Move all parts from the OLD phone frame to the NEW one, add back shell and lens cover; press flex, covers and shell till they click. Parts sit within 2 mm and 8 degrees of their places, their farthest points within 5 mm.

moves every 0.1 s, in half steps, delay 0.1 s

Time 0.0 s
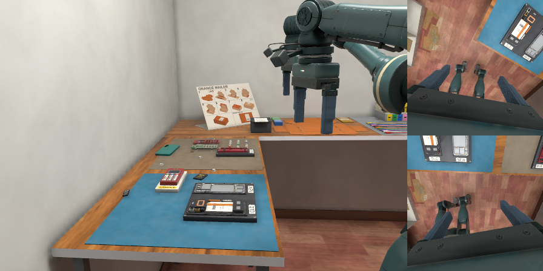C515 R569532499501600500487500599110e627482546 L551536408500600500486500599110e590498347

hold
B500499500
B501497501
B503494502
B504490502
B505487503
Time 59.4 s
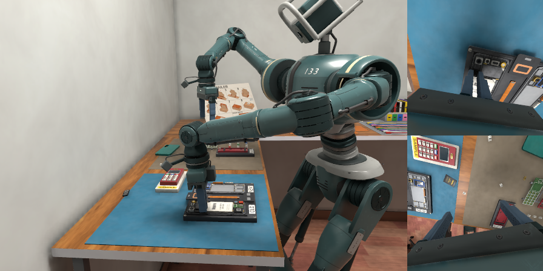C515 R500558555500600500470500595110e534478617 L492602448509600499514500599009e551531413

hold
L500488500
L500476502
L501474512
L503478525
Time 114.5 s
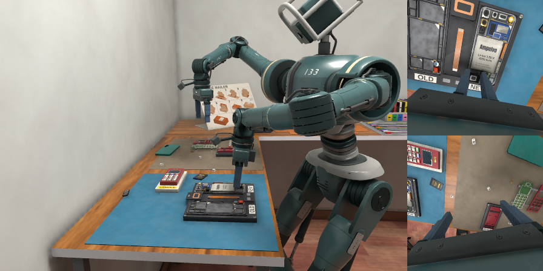C515 R495561570500600500470500595110e539486628 L519599481487599501513501599024e552530412

hold
hold
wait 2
L498506500
L498510500
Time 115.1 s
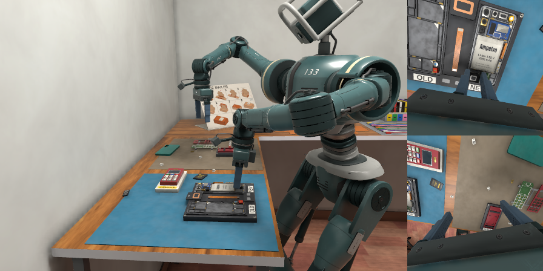C515 R495561570500600499470501595110e539487628 L519599481487599501513500599024e552530411

L500512500
L500510500
L500508500
L502506500
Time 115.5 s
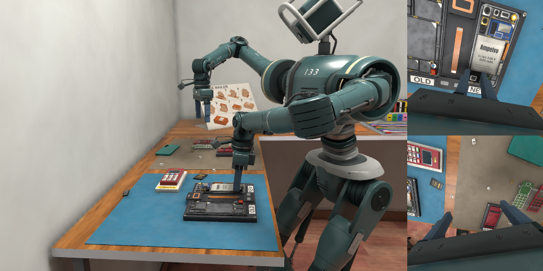C515 R495561570500600499470501595110e539487628 L519601481487599501513500599024e552531412

L502504500
hold
hold
L500500500500500500505
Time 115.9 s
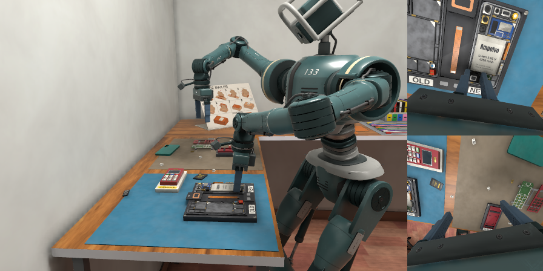C515 R495561570500600499470501595110e539487628 L519602481487599501513500599024e552532412

hold
hold
hold
L500488500
L498476498
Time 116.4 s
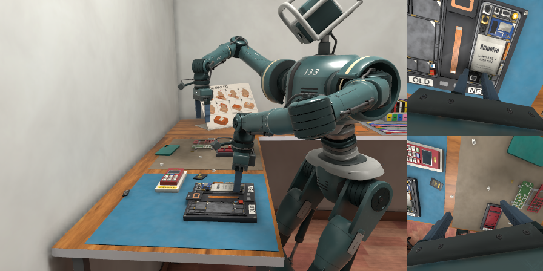C515 R495561570500600499470501595110e539487628 L519602481487599501513500599029e552532412

L497472488
L495476475498500496487
L493484453499498492500
L490492432499498490500
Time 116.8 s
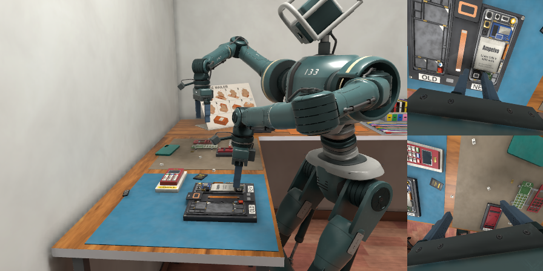C515 R495561570500600499470501595110e539487628 L518597478488599501513501599025e553529410

L489498424499500488500
L486504426497500488500
L490512445499500492500
L496518467498500496500
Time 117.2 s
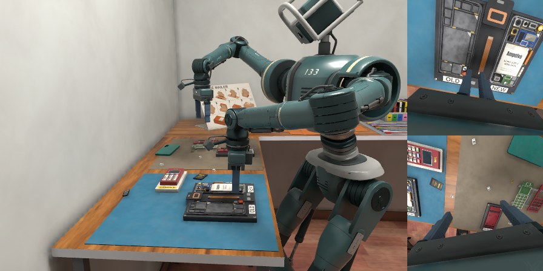C515 R495561570500600499470501595110e539487628 L516596463497600500512500599016e560527403

L498516486
L498508496
hold
hold
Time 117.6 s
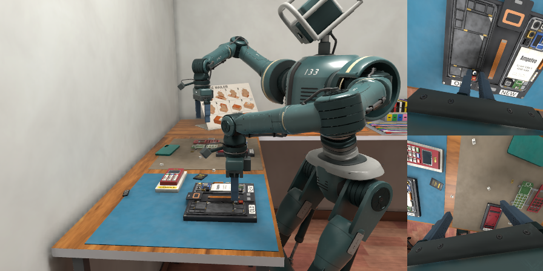C515 R495561570500600499470501595110e539487628 L515599458499600500512501599016e562529402

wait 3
L500506500
L500512500500500498500
L500514500
L500512500
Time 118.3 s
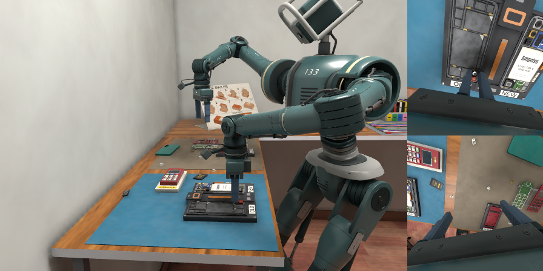C515 R495561570500600499470501595110e539487628 L515600458500600500512500599016e562529402

L500508500
L498504500
L498502500
hold
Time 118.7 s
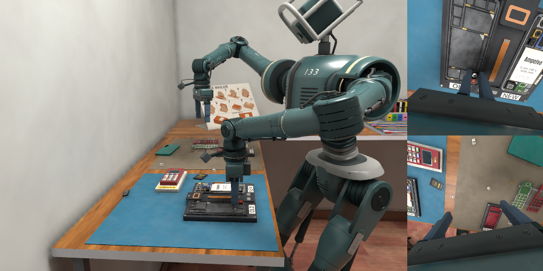C515 R495561570500600500470501595110e539487628 L515602458500600500512500599016e561530402

L500500500500500500497
hold
L500500500500500500497
hold
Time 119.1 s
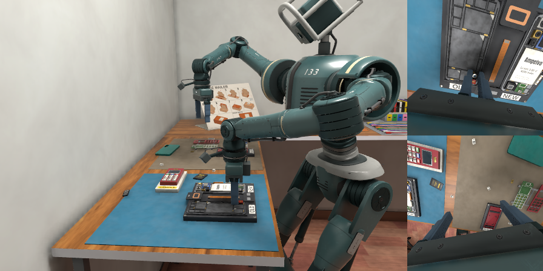C515 R495561570500600500470501595110e539487628 L515602458500600500512500599013e561530402

L500500500500500500497
hold
hold
hold
L500488500
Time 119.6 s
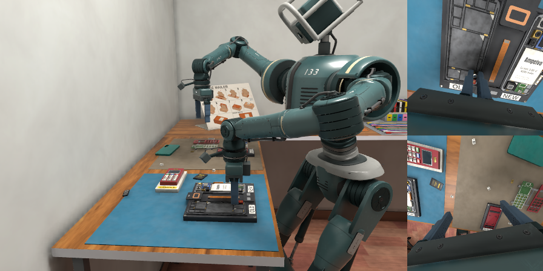C515 R495561570500600499470501595110e539487628 L515602458500600500512500599010e561530402

L502476502
L503474510500500502500
L503480525
L506484549502500504500e475488521
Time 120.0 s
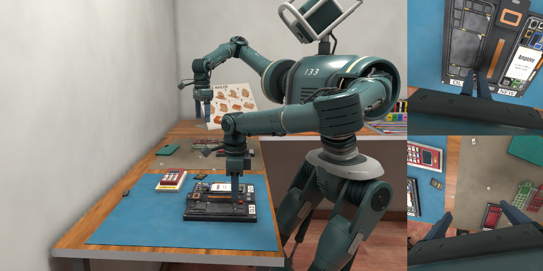C515 R495561570500600500470501595110e539487628 L516598460499600500512501599010e561529402

L510488572501500506500
L514494588501500508500
L513498598501500508500
L513502594501500508500
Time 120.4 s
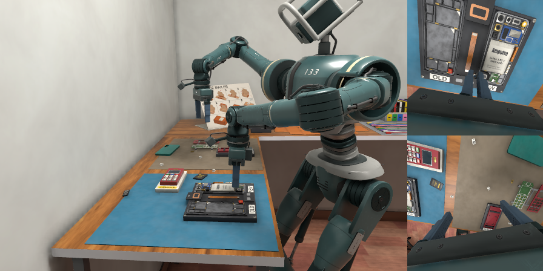C515 R495561570500600500470500595110e539486628 L518596476494600500512501599010e554527408

L511506580501500506500
L508512555502500504500
L506516533
L502512514
